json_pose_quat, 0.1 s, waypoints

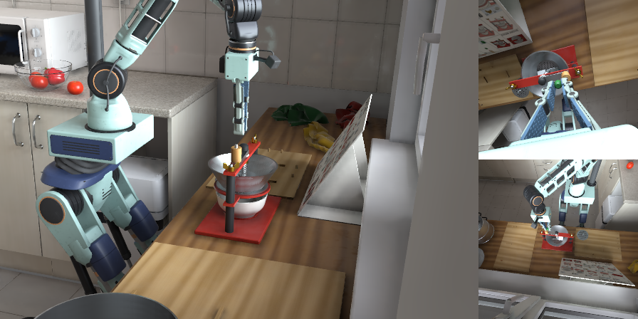R 477 -183 279, 0 6 -100, 1 -100 -6, 17. Base. Camera 794 -1444 663, -23 91 -34, 97 26 3
{"arm": {"position": [0.477, -0.183, 0.279], "rotation": [0.031, -1.000, -0.005, 0.001], "gripper": 0.017}, "base": [0.000, 0.000, 0.000]}

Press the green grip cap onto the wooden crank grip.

{"arm": {"position": [0.483, -0.201, 0.275], "rotation": [0.030, -1.000, -0.005, -0.002], "gripper": 0.009}, "base": [0.000, 0.001, 0.000]}
